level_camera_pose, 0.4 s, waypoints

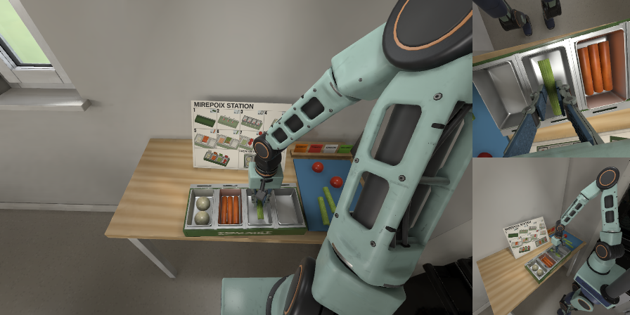R 84 625 359, -1 100 0, -100 -1 -1, 20. Base. Camera 1580, 0 74 67, 100 0 0
R521656340499600500400499499020 B500500500

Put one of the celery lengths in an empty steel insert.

R521659340499600500400499498014
